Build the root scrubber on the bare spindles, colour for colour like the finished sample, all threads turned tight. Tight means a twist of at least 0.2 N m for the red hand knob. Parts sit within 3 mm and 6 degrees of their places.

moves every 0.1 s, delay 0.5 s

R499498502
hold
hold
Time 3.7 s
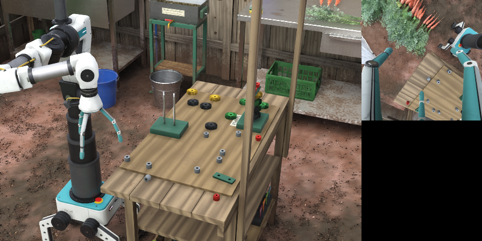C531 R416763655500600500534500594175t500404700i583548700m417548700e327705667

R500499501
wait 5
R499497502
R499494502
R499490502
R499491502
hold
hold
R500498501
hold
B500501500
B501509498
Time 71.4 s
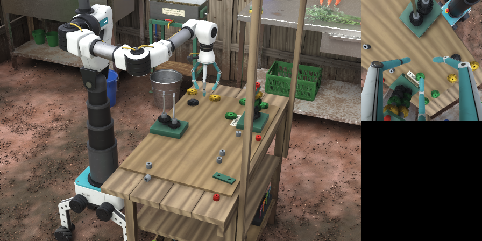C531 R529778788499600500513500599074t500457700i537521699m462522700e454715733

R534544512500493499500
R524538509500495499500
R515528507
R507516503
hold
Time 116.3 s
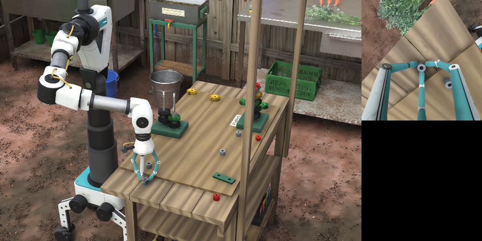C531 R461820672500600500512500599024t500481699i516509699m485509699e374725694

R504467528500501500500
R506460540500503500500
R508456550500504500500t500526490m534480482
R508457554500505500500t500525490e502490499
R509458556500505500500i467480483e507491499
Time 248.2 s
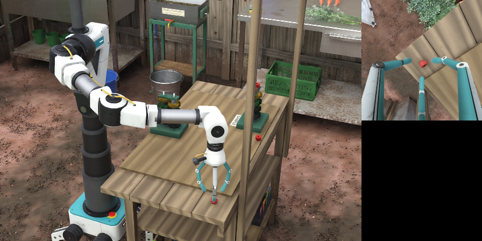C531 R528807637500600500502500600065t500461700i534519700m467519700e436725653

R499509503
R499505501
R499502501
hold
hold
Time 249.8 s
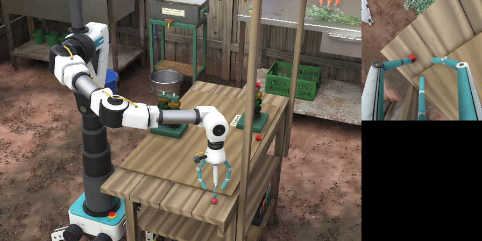C531 R529814647500600499502500600065t500461699i534519700m467519700e437728654

R498501498t500502500
R498500498t500503500
R498498498
R497497498t500501500
R497495496
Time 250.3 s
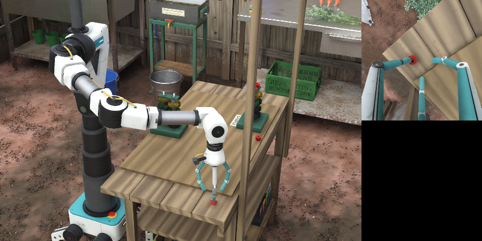C531 R528814645500600499502501600066t500459700i534519700m467519700e436728653

R499493492t500499500
R500491487
R501490484
R500490484
R500492487
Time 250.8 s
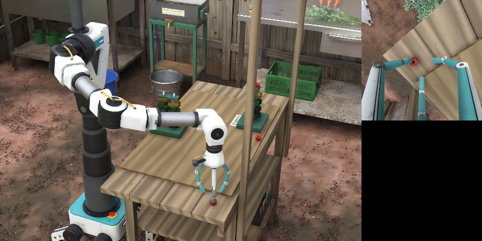C531 R527815644500600500502500600064t500462700i534519700m467519700e436729653

R499494492
R500496497
R499497499
hold
hold
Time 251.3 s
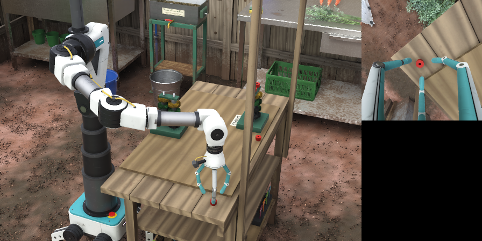C531 R527812638500600500502500600065t500461700i534519700m467519700e436727653

hold
R500504504t500504500i497499500m502498500
R500510507t500509500i493496500m507496500
R500516507t500503499i497498499m503498499
R500517506t500507498i491495498m509495498e505506505
R499516504t500504500i497498500m503498500
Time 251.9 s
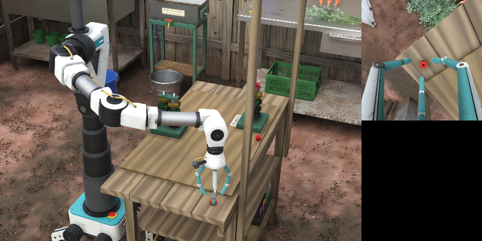C531 R527811635500600500502500600065t500461700i534519700m467519700e437727653

R499513503i497498501m503498501
R499508502t500501500i499499500m501499500
Rt500506498i491495498m509495498
Rt500501500i499500500m501500500
Rt500499501i502501501
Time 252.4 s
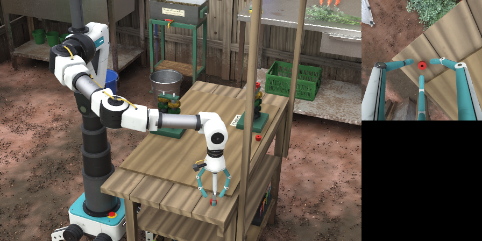C531 R528815636500600500502500600053t500467699i529516699m471516699e438729654

hold
Rt500502501i498499501m502499501
Rt500508500i492496500m507496500
Rt500512500i490494500m510494500
Rt500504499i495497499m505497499
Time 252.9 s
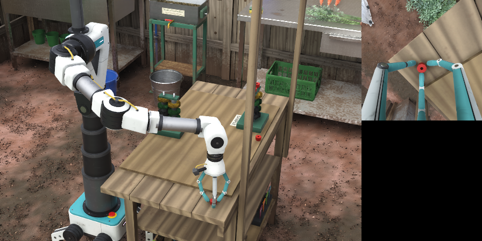C531 R528820637500600500502500600034t500475698i520511698m480511698e438730655

Rt500508498i491495497m510494497
Rt500512496i485491494m515491494
R499497503t500514496i484491494m516491494
R497491507i484491494
R494483515499499500500t500512496
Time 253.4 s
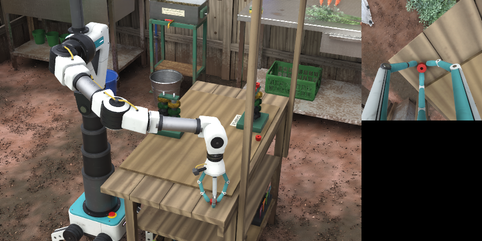C531 R528820637500600500502500600031t500478700i518511700m481511699e438730655

R490474527500494500500m515490494
R485468539500488500500
R482465548500482500500
R480466553500479501500
R480467554500478501500
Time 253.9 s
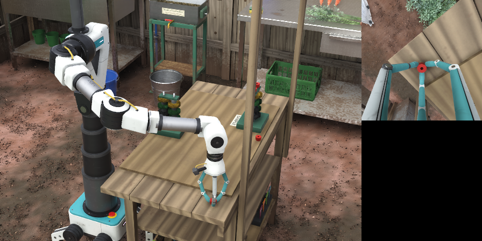C531 R527819638500600500502500600021t500483699i515509699m485509699e437730655

R480469555501478501500e492486493
R479470556501478501500
R478471556501478501500
R478472556500478501500
R479472557500478500500
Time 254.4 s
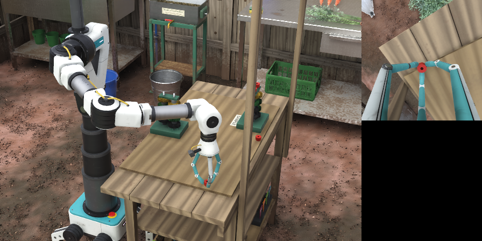C531 R522807654500600499483501599021t500483699i515509699m485509699e430725648

R479473557501478500500
R479473557501478501500
R479474557501478501500
R479475558500478501500e515487509
R479476558500478501500
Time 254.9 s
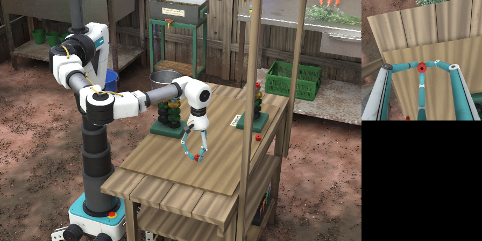C531 R513794678500600499451501587021t500483699i515509699m485509699e427719646

R478476558500478500500
R478477558501478501500
R478478558501478500500
R478479559501479501500
R478480559500479501500
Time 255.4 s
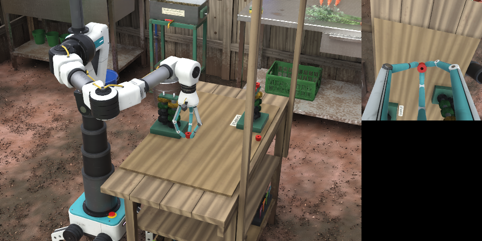C531 R505783700500600500427500569021t500483699i515509699m485509699e431715648

R478480559500478500500e527486527
R478482560500478500500
R477485561501478500500
R477488561500479501500
R478491559500480501500i483492494m515489494
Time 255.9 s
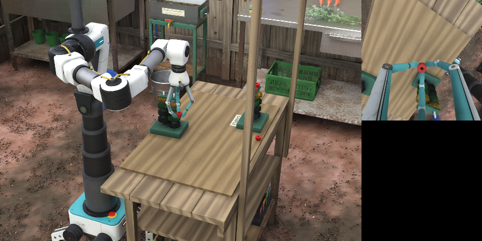C531 R495773728500600500407500538021t500483699i515509699m485509699e441710655

R479495555500483500500
R483501544501489500500
R488503532
R493503517
hold
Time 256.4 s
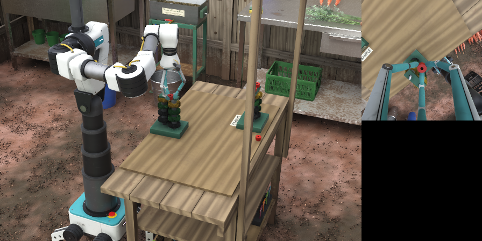C531 R487766752500600500400500508021t500483699i515509699m485509699e455705670

hold
R499500501t500511497i485490494m516490494
hold
hold
hold
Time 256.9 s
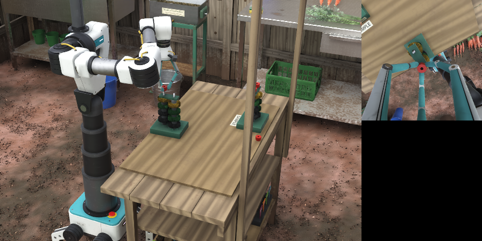C531 R479766772500600500401500489021t500483699i514509699m485509699e464704683

hold
R500500502
hold
hold
hold
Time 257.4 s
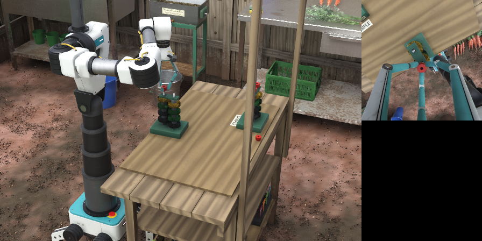C531 R479766773500600500401500489021t500483699i515508699m485509699e464704683

R499500501
R499501501
R499502501
R499504502
R499505502
R499506502
R499499501
hold
Rt500512496i485493495m516491494
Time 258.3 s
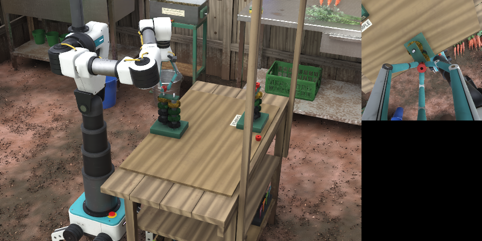C531 R479767773500600500401500489021t500483699i515508699m485509699e464705683

hold
hold
hold
R499493506
R498488511
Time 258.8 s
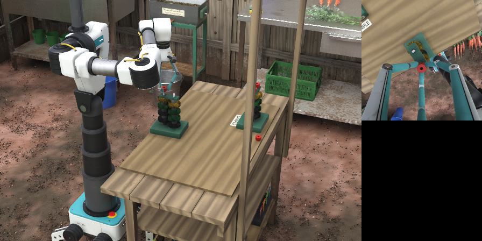C531 R479767773500600500401500489021t500483699i514508698m485508699e464705683

R498489516
R497495517500499500500
R498499513
hold
hold
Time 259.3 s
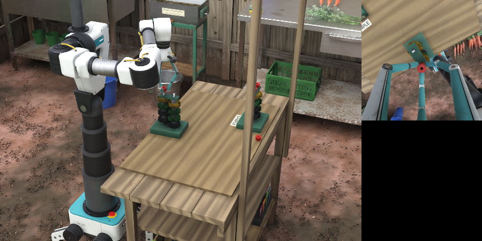C531 R479767773500600500401500489021t500483699i515509699m485509699e464705683

hold
hold
hold
hold
hold
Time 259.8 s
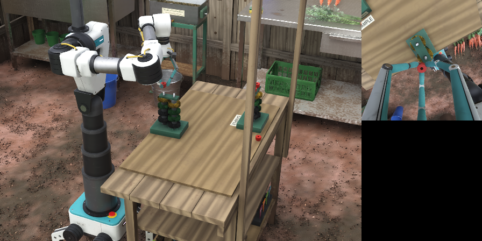C531 R478764778500600500401500489021t500483699i515509699m485509699e466703688

hold
R500500494
R500500487
R500502484
R500503486
R500503493499500500500
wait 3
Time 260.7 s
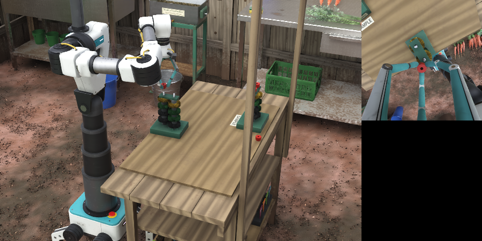C531 R479764775500600500401500489021t500483699i515509699m485509699e465703686

hold
hold
R499501501
R499502501
R499504501
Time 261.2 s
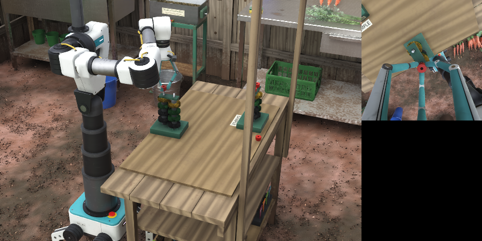C531 R479766772500600500401500489021t500483699i515509699m485509699e464704683

R500505501i485491494
R499506502
R499506502
R499506501
R500506501
R500506501
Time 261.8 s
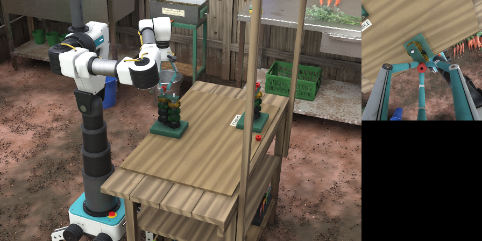C531 R479767772500600500401500489021t500483699i515509699m485509699e464705683

R499506501
R499504501
R499499501
hold
hold
